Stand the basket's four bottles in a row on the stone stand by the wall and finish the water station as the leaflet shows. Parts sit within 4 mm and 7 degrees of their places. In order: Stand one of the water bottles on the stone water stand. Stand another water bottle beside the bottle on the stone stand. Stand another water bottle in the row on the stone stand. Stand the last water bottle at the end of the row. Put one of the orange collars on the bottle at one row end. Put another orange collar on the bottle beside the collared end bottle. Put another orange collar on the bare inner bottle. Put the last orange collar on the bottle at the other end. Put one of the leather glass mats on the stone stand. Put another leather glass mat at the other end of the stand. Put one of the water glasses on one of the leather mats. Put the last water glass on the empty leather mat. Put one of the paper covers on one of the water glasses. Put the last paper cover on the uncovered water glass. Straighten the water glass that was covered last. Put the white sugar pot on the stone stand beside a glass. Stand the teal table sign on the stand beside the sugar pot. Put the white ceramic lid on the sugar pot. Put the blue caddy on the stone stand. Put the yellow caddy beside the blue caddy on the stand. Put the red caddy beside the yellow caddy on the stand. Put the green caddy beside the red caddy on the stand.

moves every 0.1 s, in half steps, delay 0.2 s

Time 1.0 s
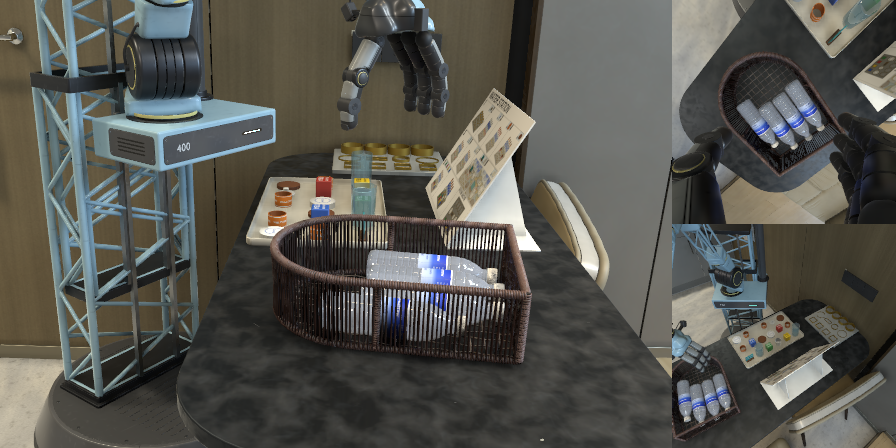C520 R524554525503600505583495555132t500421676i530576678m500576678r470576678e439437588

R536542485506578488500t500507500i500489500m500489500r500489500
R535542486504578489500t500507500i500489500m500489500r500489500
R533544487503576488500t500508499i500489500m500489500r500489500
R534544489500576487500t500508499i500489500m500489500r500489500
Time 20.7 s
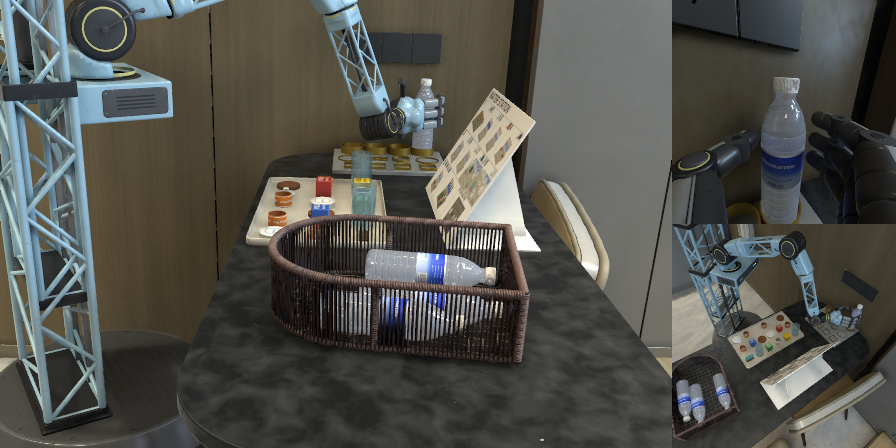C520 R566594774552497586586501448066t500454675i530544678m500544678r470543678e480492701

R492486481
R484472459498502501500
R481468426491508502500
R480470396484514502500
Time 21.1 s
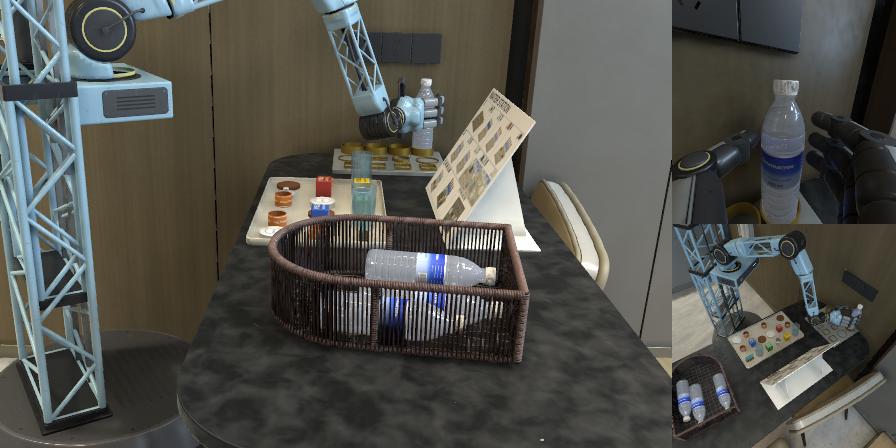C520 R564591770552497585585501448066t500454675i530544678m500544678r470543678e479488699

R481474375477522503500e465410474
R482476370471530505500e451404482
R482478372468532507500e445404485
R482480370468532507500e443412486
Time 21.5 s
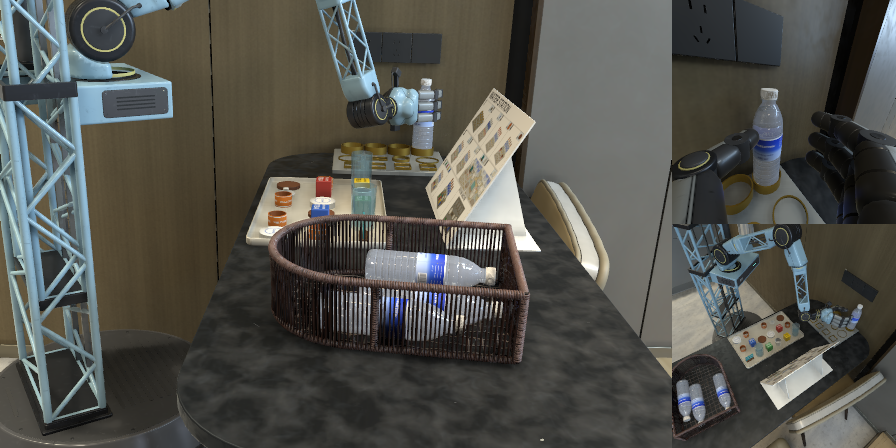C520 R561586749562509578578495438066t500454675i530544678m500544678r470543678e472470694

R485484367467534510500e445420487
R485486370469534512500e443428489
R485486370470534511500e446434489
R485488367471534512500e447444491
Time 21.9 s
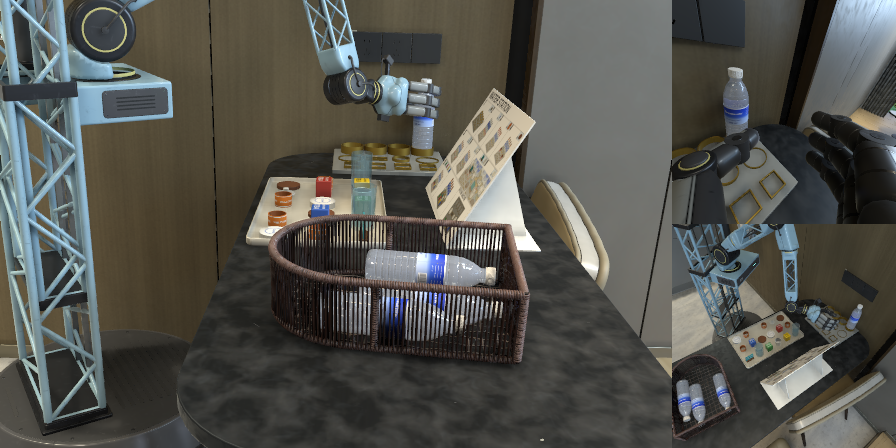C520 R557583721577529557563483424066t500454675i530544678m500544678r470543678e461453691

R486488369473534514500e451450492
R488490370473532514500e455456494
R488490367474532515500e461464495
R490492366477534516500
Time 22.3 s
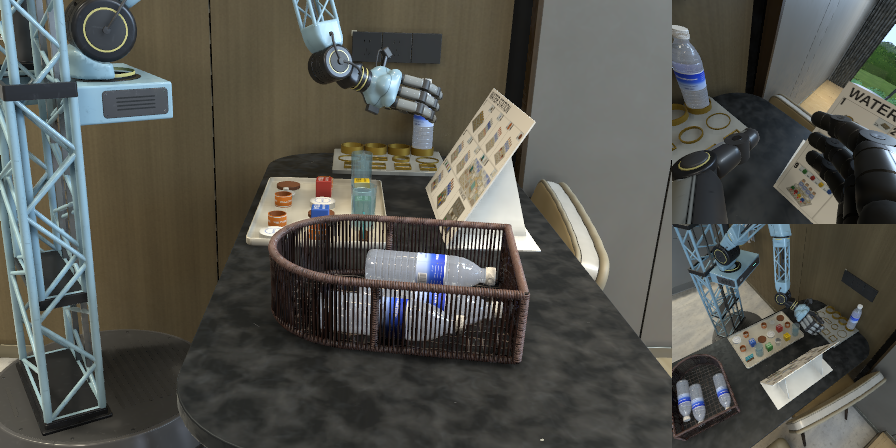C520 R554581693584544531546472416066t500454675i530544678m500544678r470543678e451443688

R488492367479534516500
R489494369479532516500i500499500
R490494366482532516500
R491496368484530518500e490494497
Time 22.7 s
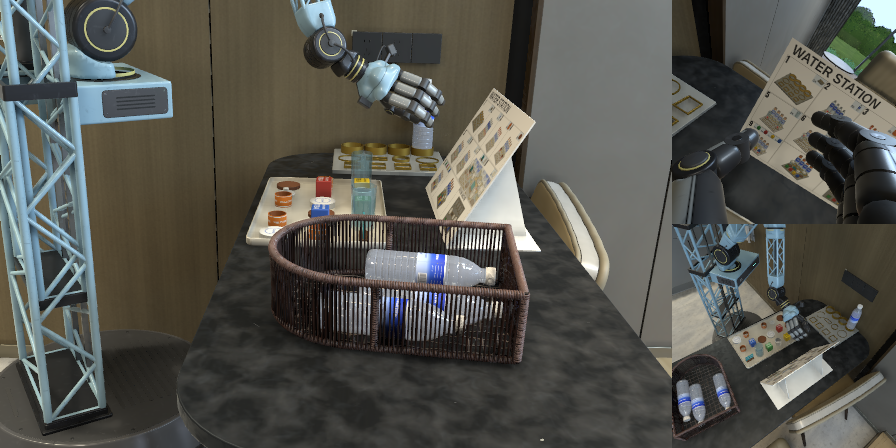C520 R551579661582557501528462412066t500454675i530544678m500544678r470543678e446438686

R491496368486530518500e498498497
R491496368489530519500e505500491
R491496365490530520500
R491498365492530522500
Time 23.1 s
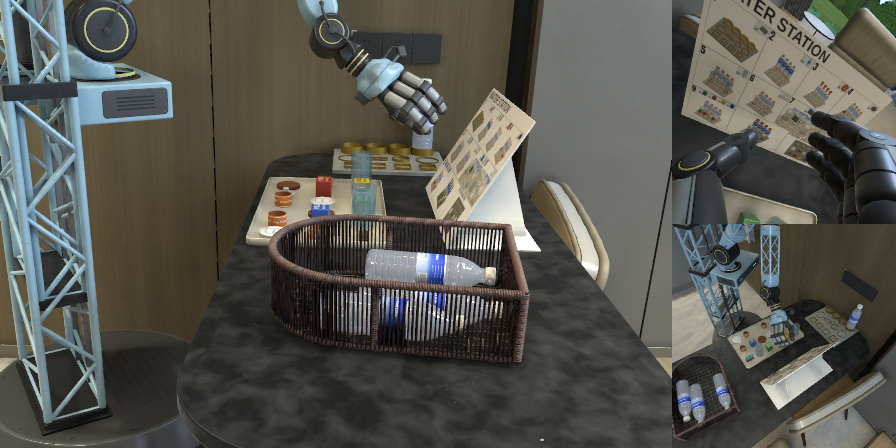C520 R549579637574565482517457411066t500454675i530543678m500544678r470543678e446436683

R491500365493528521500
R491500365496526521500
R493502364499526521500
R494502365502526522500
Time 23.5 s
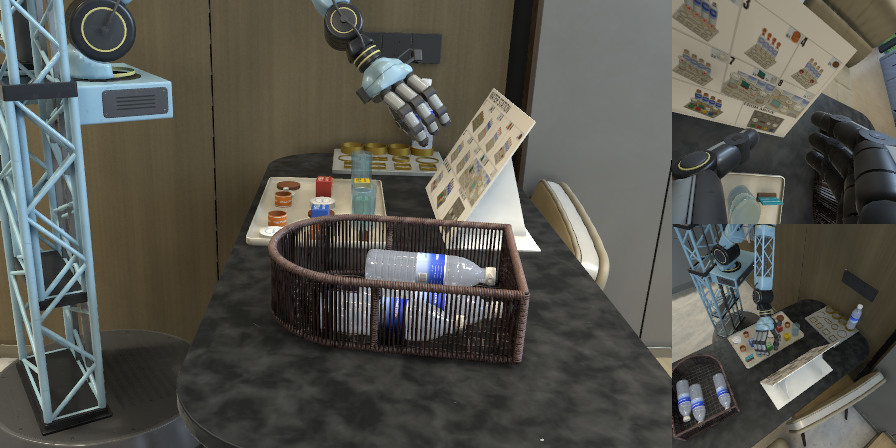C520 R546579608558574466505454411066t500454675i530543678m500544678r470543678e450437673

R493504374503524520500
R492504382504520518500
R492506382506518518500e528522425
R493508374509520521500e534530420
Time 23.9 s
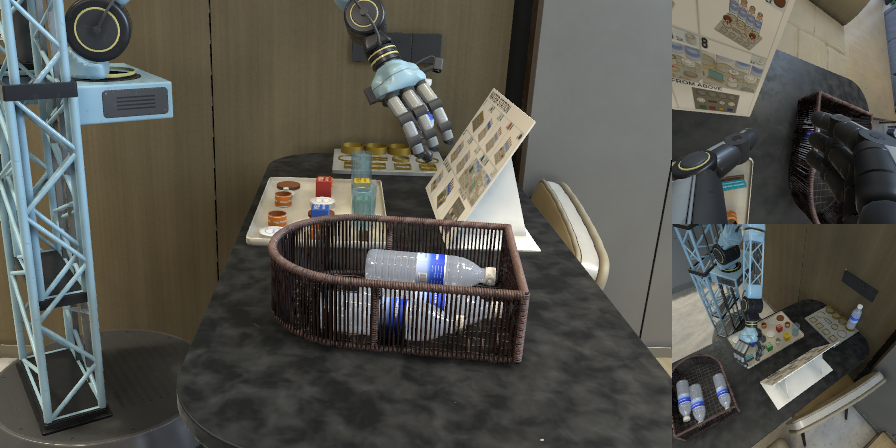C520 R544580581540582458496456410066t500454675i530543678m500544678r470543678e455439656

R492512369510520523500e536536409
R492514369512520521500
R492518369513518520500
R494522368514518522500
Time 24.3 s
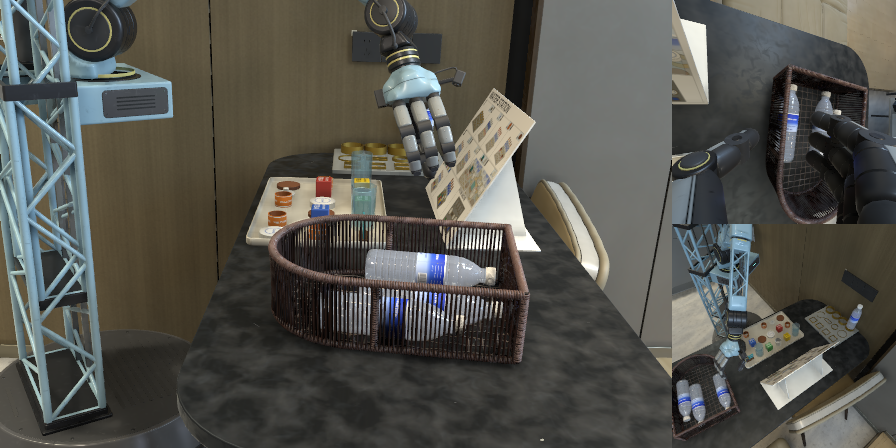C520 R542583554521589460490461409066t500454675i530543678m500544678r470543678e463446637

R492532369514516522500
R492542372515516519500
R492554392511512514500
R494568424506506508500
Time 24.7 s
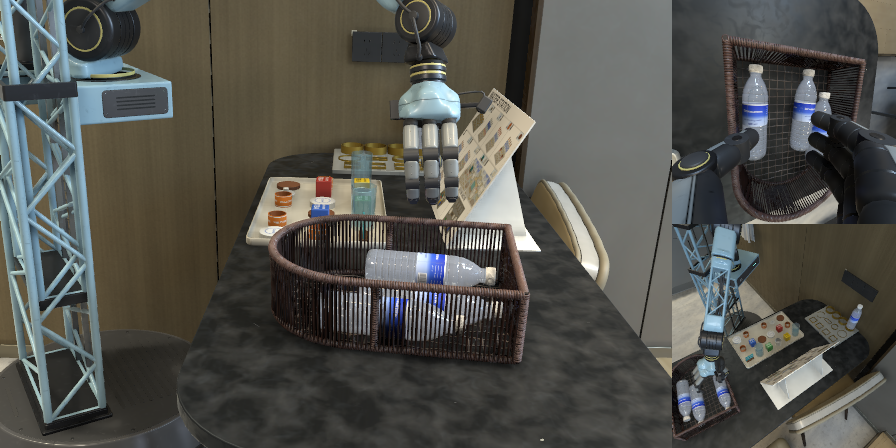C520 R540590523499595470482470406066t500454675i530543678m500544678r470543678e471463614

R498570461502502503500
R499562486
R500544497
R501524502
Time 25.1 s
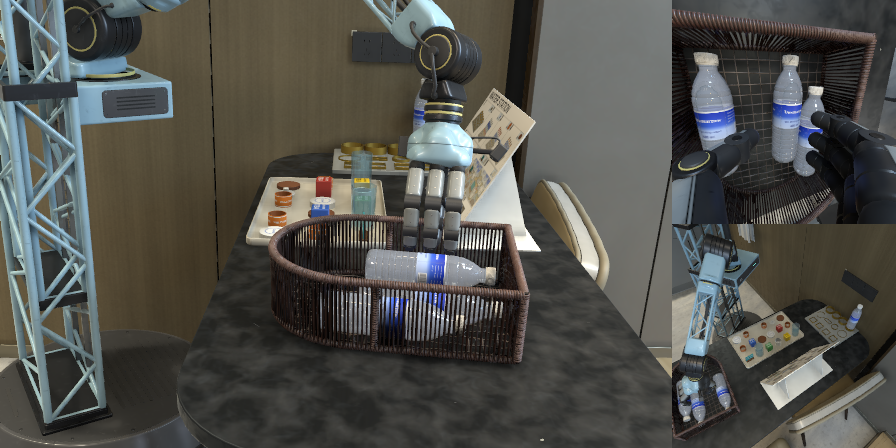C520 R539602513494596474481473406066t500454675i530543678m500544678r470543678e475478603

R501506502
hold
hold
hold
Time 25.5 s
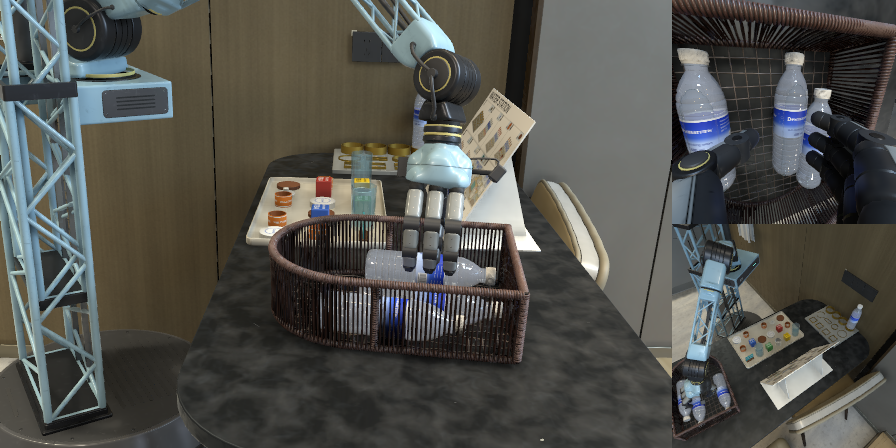C520 R539607513494596473481472406066t500454675i530543678m500544678r470543678e476479603

hold
R496516498
R494534495
R492542493500502500500
R494538495
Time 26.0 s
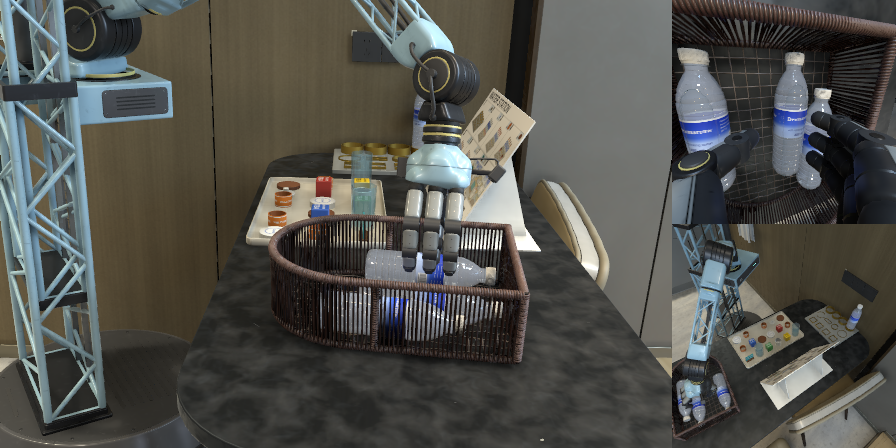C520 R538611512494596473481472406066t500454675i530543678m500544678r470543678e477481603

R495530496
R498522497
R503508508
R504496522
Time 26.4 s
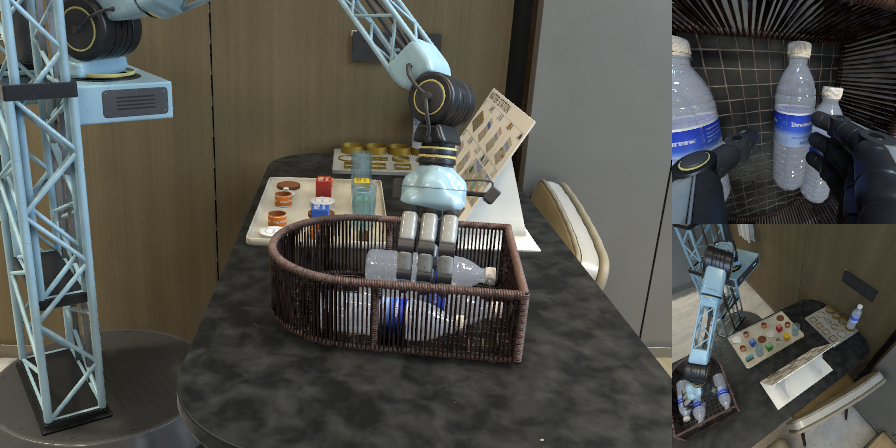C520 R537617511494596473480472406066t500454675i530543678m500544678r470543678e478485601

R507492532
R506492531i500499500r500499500
R504490518
R498490501500500500500
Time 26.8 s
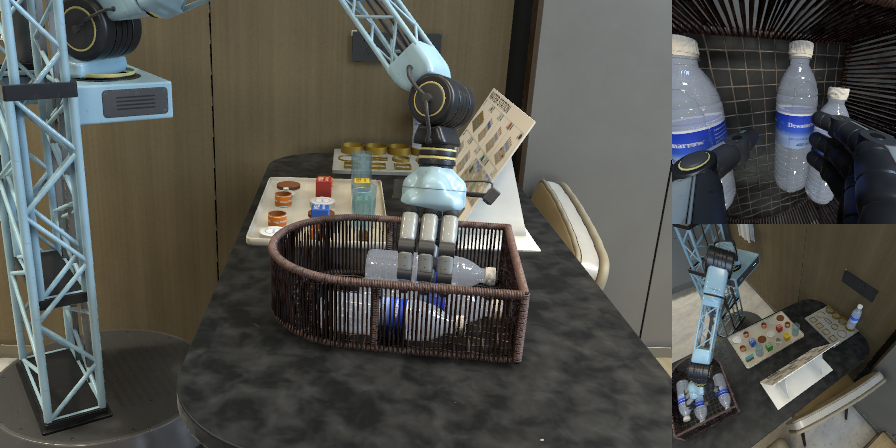C520 R538616515494596473480472406067t500454675i530544678m500544678r470544678e479483605

R492498483494500499500
R488512474491500502500
R490524477491500502500
R494526482494500502500t500501501i500498500m500498500r500498500
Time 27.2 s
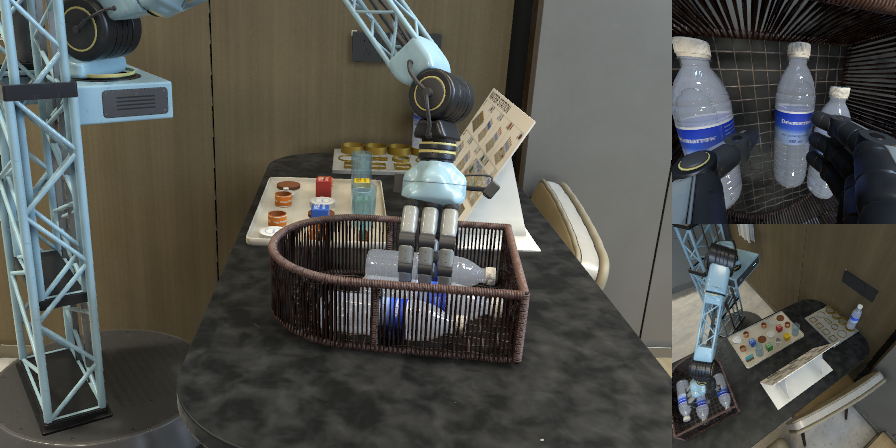C520 R538615514494595470480470407066t500454675i530544678m500544678r470544678e479483606

R495516491t500505501i500495500m500495500r500495500
R498506494t500508500i500492500m500492500r500492500
Rt500511500i500489500m500490500r500490500
R499502498t500507500i500494500m500494500r500494500
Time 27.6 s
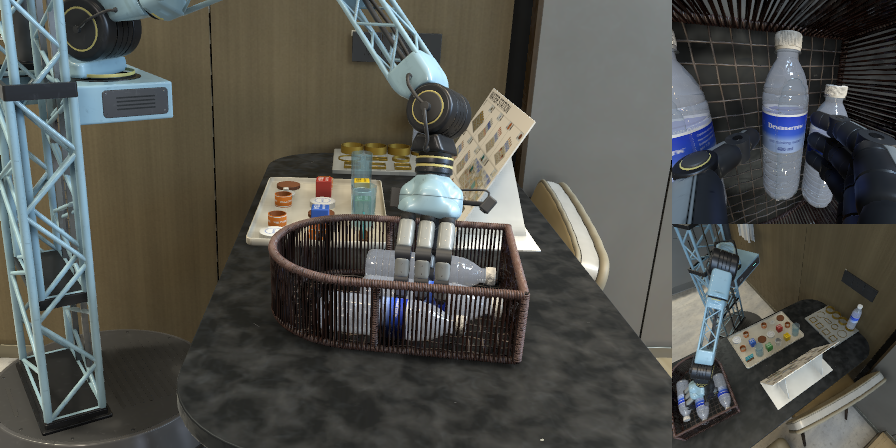C520 R536620511493594467480466408061t500457676i530541678m500541678r470541678e480486605

R500502500t500505499i500499500m500499500r500499500
Rt500515496i500496498m500496498r500496498
Rt500524492i500490497m500490497r500490497
Rt500524493i500489497m500489497r500489497
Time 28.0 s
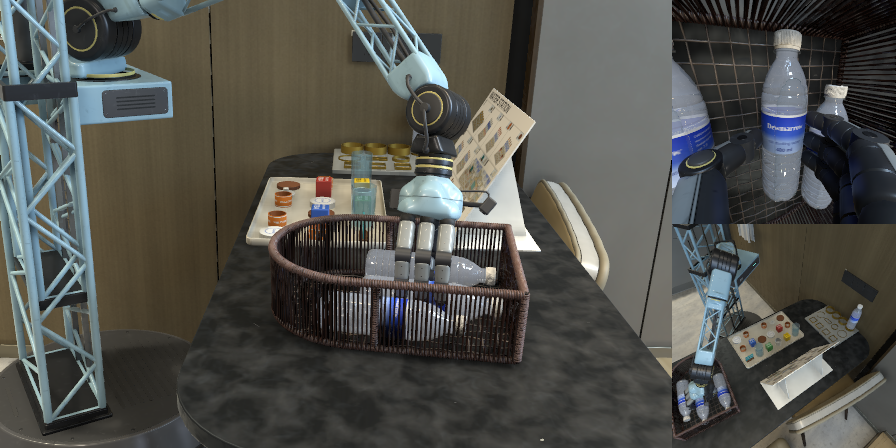C520 R536620511493594467480466408052t500461676i530536678m500536678r470536678e481487605

R499494498t500525492i500486497m500486497r500486497
R495472504t500524493
R492442509
R489410516499500498500
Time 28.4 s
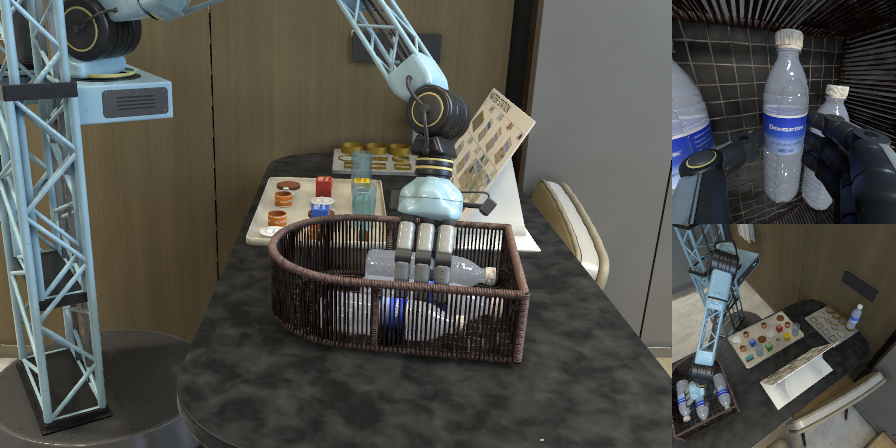C520 R536619511493594467480466408048t500464675i530534678m500535677r470535677e480485606

R486394524e469420529
R486396547496496498500e464408548
R487404574492492493500
R489420603489488489500
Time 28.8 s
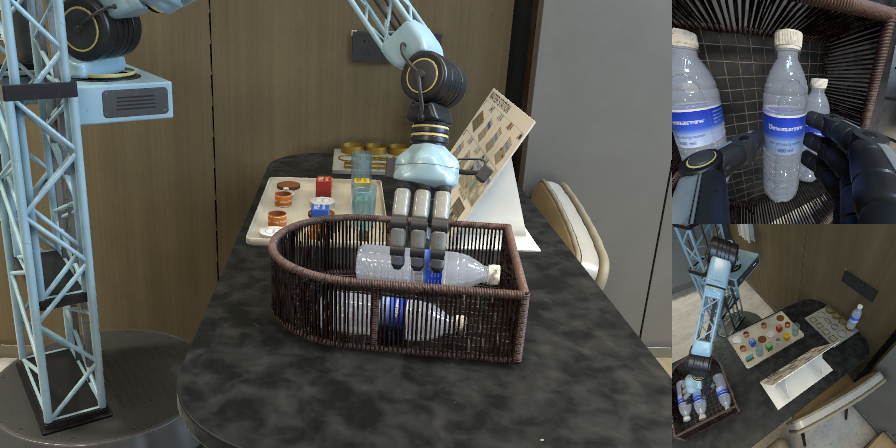C520 R534602515494594466480466408047t500464675i530534677m500534677r470534677e474469613

R490434617488484484500
R490450624488482484500
R490458624488482484500
R493468622491482485500
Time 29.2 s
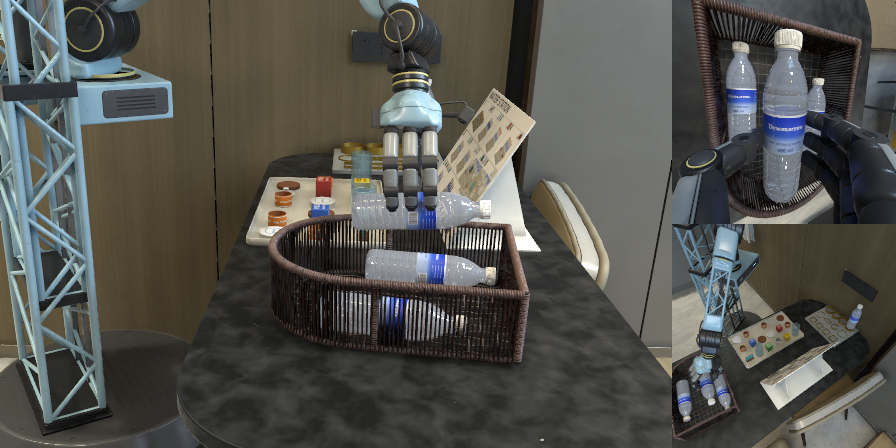C520 R532586536507591459486460410047t500463675i530534677m500534677r470534677e464449634

R494472619493482485500
R494476613493482485500
R494480613493482485500
R494484613495480484500
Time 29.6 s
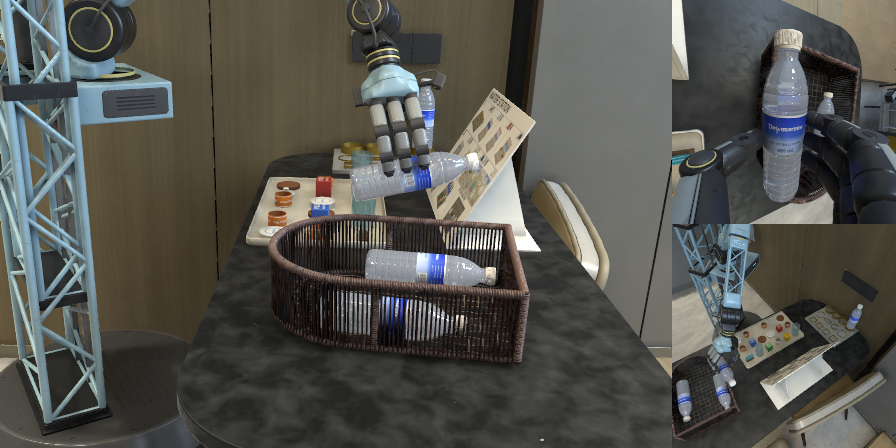C520 R531579564526585454494454411047t500463675i530534677m500534677r470534677e455438654

R495484618496480482500
R495486623498478481500
R498488631498478481500
R497488629501476482500
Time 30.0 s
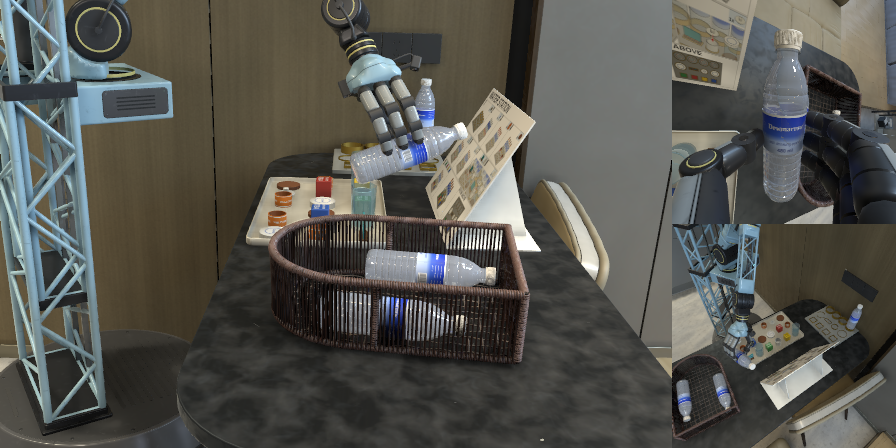C520 R530576586542580456500452412047t500463675i530534677m500534677r470534677e445432669

R498490631502476480500
R495492631504476482500
R498494631505474481500
R500496630508474481500
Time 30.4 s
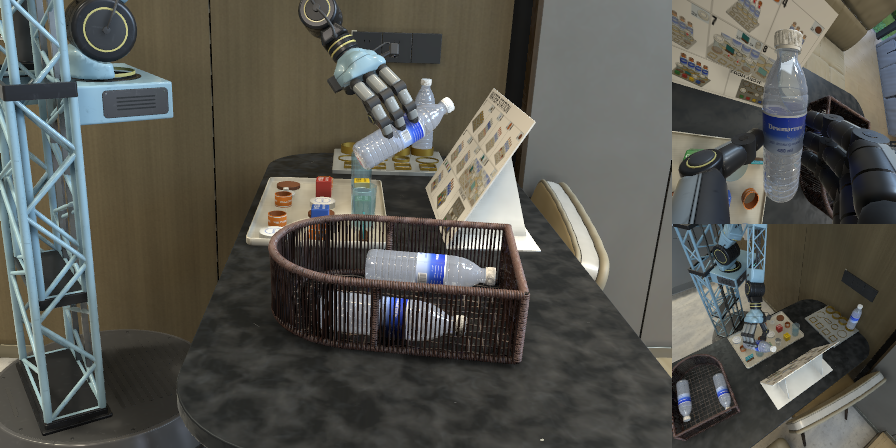C520 R530574617561572467509452413047t500463675i530534677m500534677r470534677e436429680

R500498630511472481500
R501498631512472480500
R500500630514472482500
R502502630516472482500
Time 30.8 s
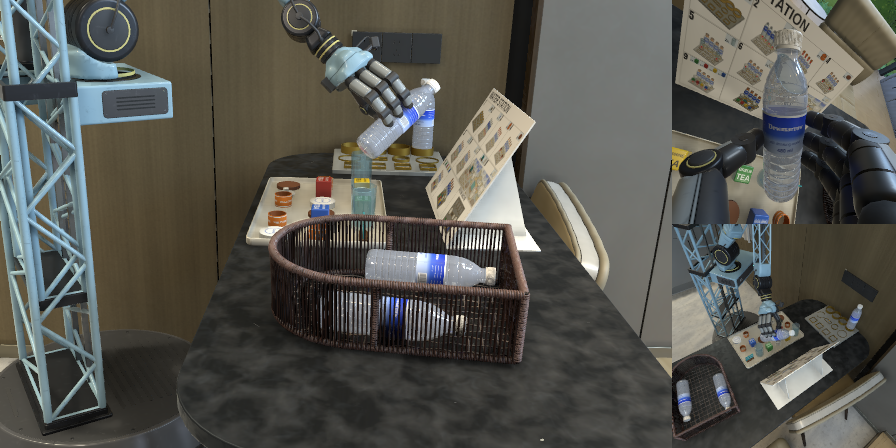C520 R531574642574565482519454413047t500463675i530534677m500534677r470534677e431427682

R502504630518472481500
R504504629519470482500
R505506628521470484500e533526520
R505508628523470484500e540534525
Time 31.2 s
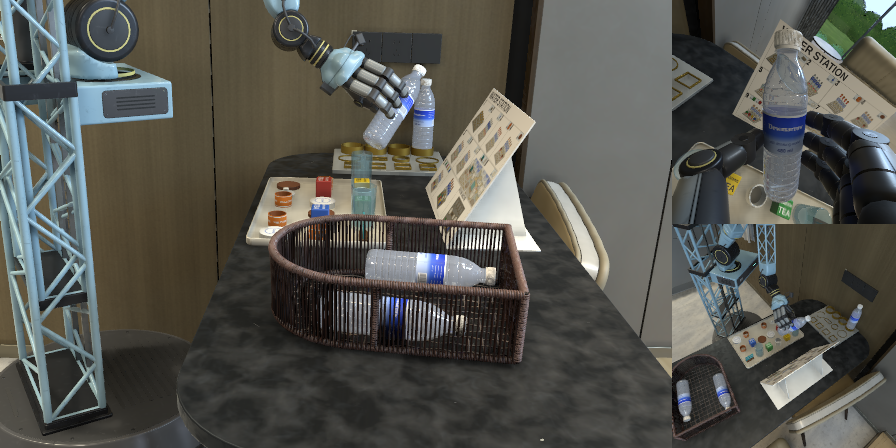C520 R531574670584555504530461413047t500463675i530534677m500534677r470534677e434429685

R506512632525470486500e545540526
R510512629526470485500e551546523
R510512627527470486500e555554525
R511516628529470488500
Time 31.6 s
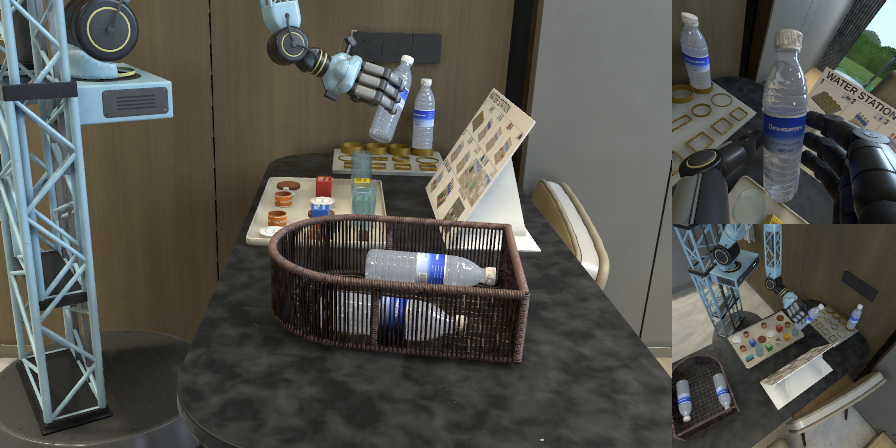C520 R532576698585543530544471415047t500463675i530534677m500534677r470534677e442437691

R512518630530470487500
R514520626531470488500
R516524625533470490500e565582528
R519526625534470491500e565592531
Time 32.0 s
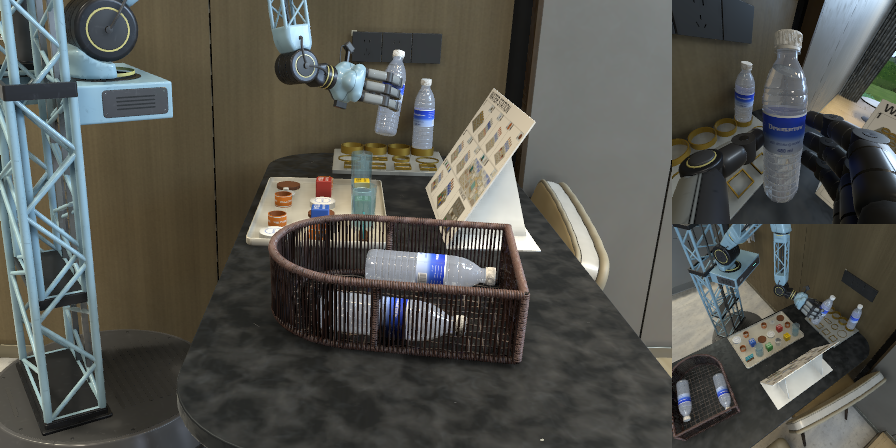C520 R535579726580526554559482421047t500463675i530534677m500534677r470534677e454450697

R523534627532470493500e565600531
R526540622529472492500e561604529
R531550608522480496500e550602532
R536558591513488497500
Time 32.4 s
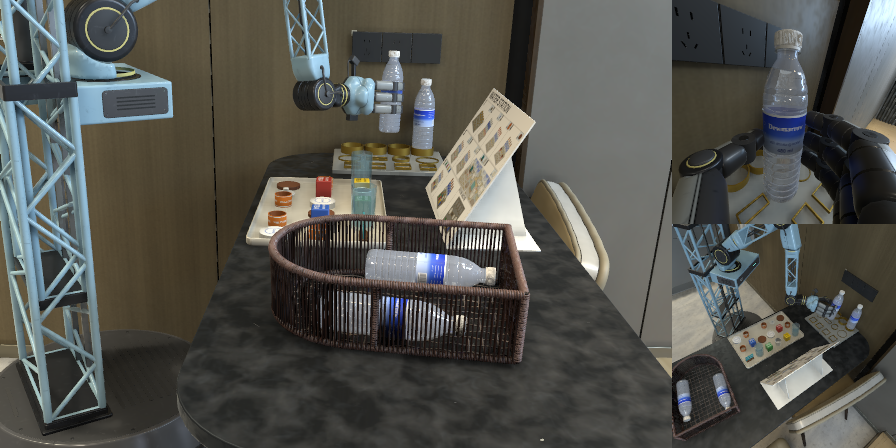C520 R538585753568507573574496433047t500463675i530534677m500534677r470534677e466469704

R534550563
R527538535
R517520515
R508510507
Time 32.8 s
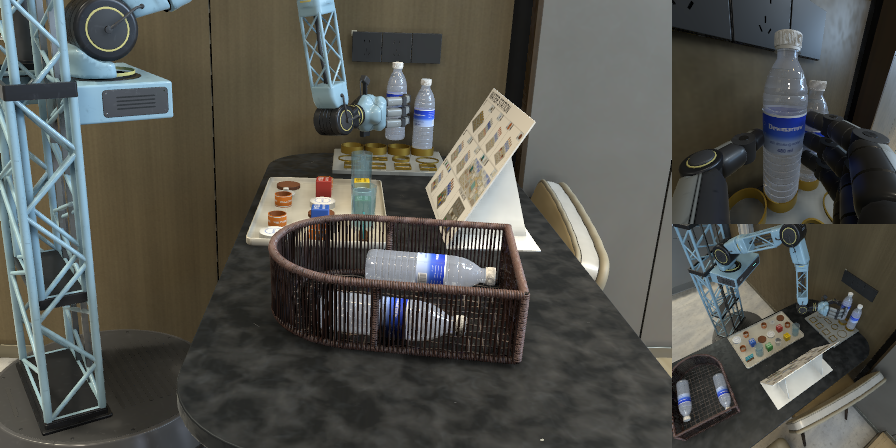C520 R545596771562500579579500438047t500463675i530534677m500534677r470534677e472484709

hold
hold
hold
hold
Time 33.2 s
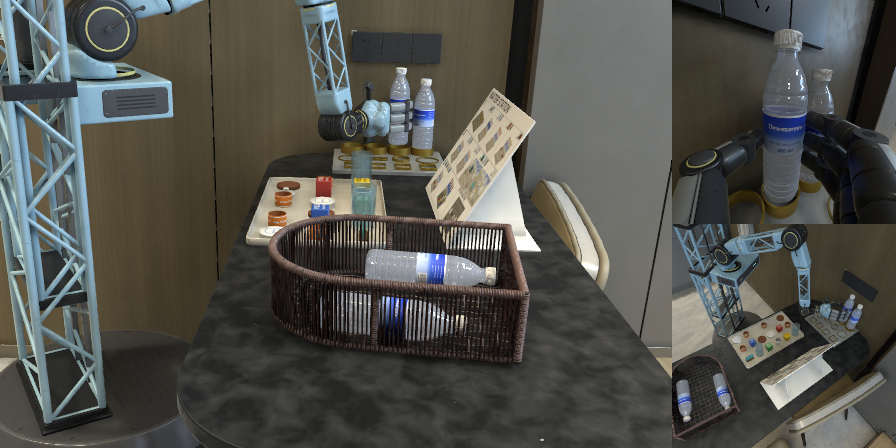C520 R546598772562500579579500438047t500463675i530534677m500534677r470534677e473486710

R504508502503500500500
R505518504504500499500
R504526505
R501524502
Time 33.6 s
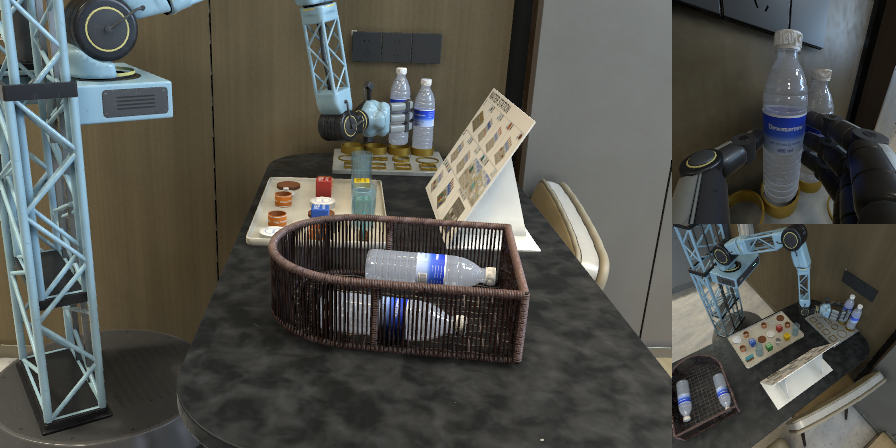C520 R547599773562499579579500438047t500463675i530534677m500534677r470534677e474488710

R500518500
R499516498t500519495i500490498m500491498r500491498
Rt500506499i500497500m500497500r500497500
R500500500t500499500i500501500m500501500r500501500
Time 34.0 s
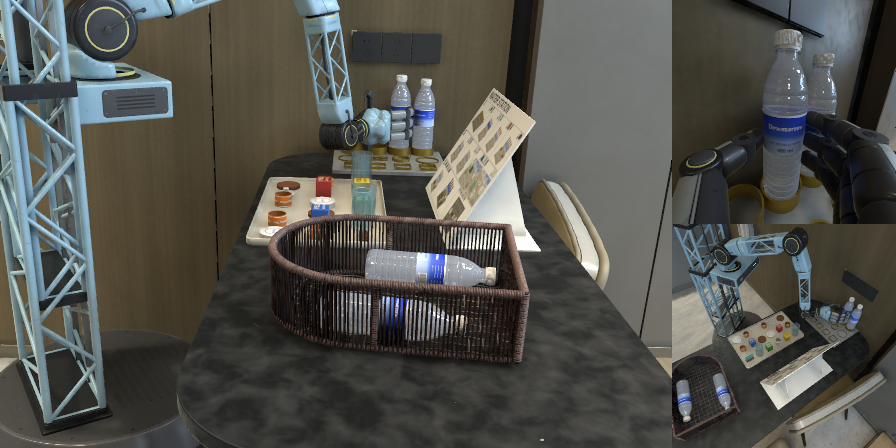C520 R547604773562499579579500438047t500463675i530534677m500534677r470534677e475493710

R500500500
hold
Rt500500499i500501500m500501500r500501500
R500498500t500498500i500503500m500503500r500503500
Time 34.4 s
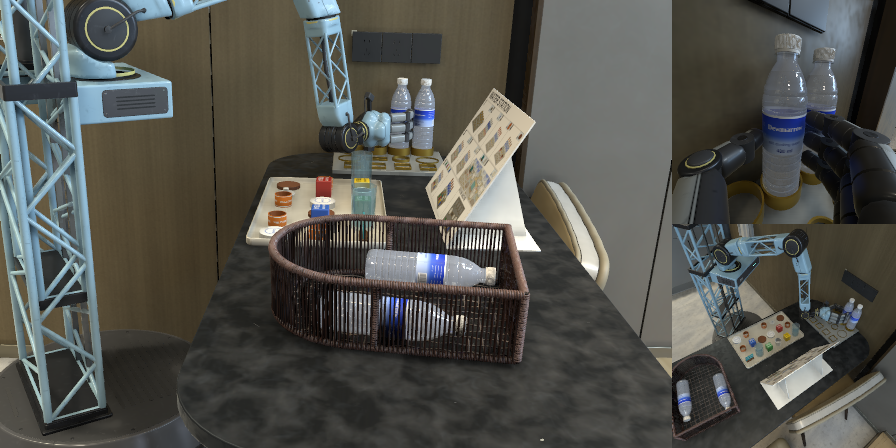C520 R547605773562498579579500438052t500461676i530536678m500536678r470536678e476494710

Rt500493500i500508500m500507500r500507500
Rt500492500m500507500r500507500
Rt500495500i500505500m500505500r500505500
Rr500502500
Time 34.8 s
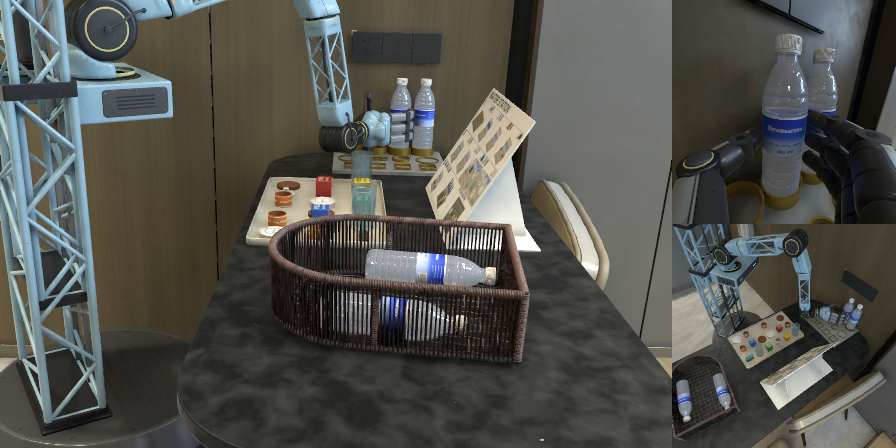C520 R547605773562498579579500438060t500457675i530541678m500540678r470541678e476493710

R498498497e496500505
R491486482e493486501
R483474462497502500500
R482466431493508501500
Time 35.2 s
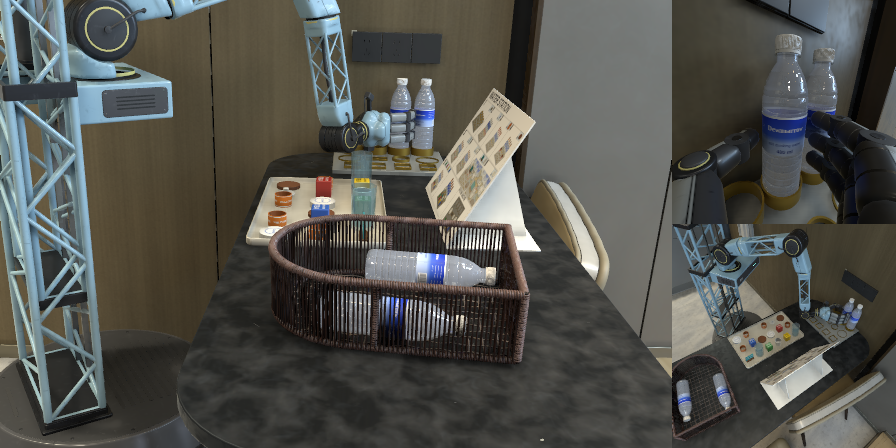C520 R547604773562498579579501438066t500454675i530544678m500543678r470543678e475492710

R485468403485516504500
R487472383475526507500
R489474375468534507500e455404484
R489476375466538511500e446406489
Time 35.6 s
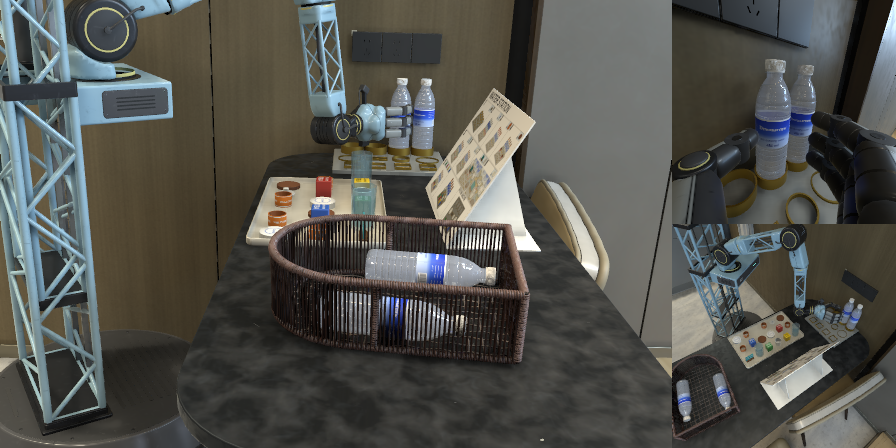C520 R543598756568506573573497432066t500454675i530544678m500544678r470543678e471478705

R491478375465538514500e443410486
R495480372467538516500e444414483
R495480372471538518500e444422483
R495482372472538519500
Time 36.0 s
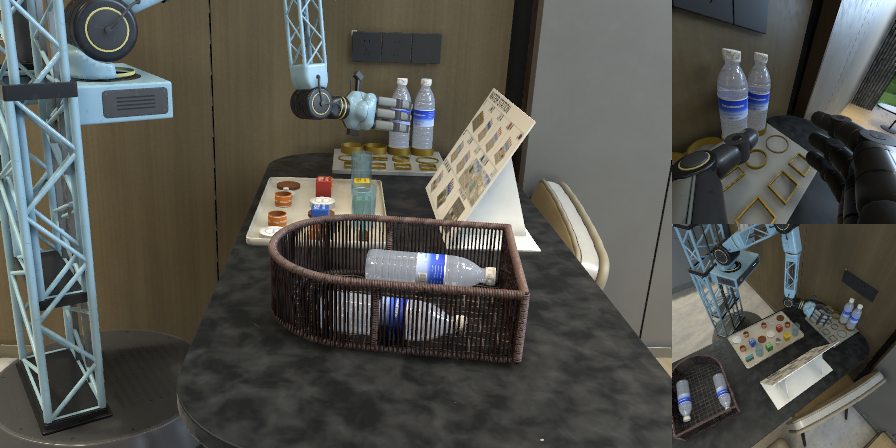C520 R541593729583527549554483418066t500454675i530544678m500544678r470543678e460459701

R496484371474536522500
R498486370476536524500
R497486373480534526500
R497486373482534526500e456452476
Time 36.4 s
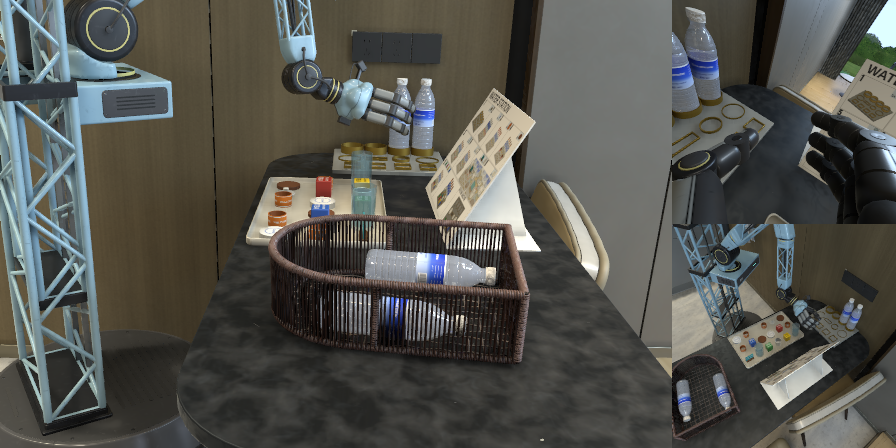C520 R540590701586546521536474410066t500454675i530544678m500544678r470543678e450446696

R499488369484534528500e461460479
R500488370488532530500e470466475
R500488370491530530500e480472468
R501488368495528529500e488478461
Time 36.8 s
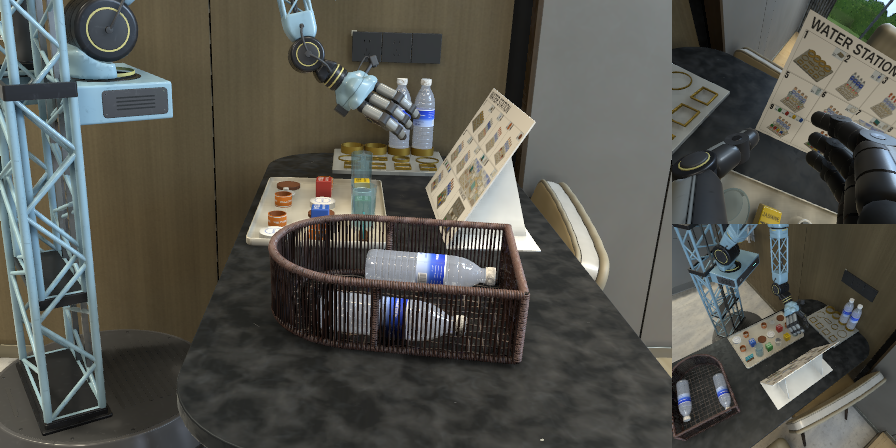C520 R539588674578562496520468407066t500454675i530544678m500544678r470543678e443437689

R502492369498526530500
R504492368502526529500
R502492369505524529500
R502494385507520525500
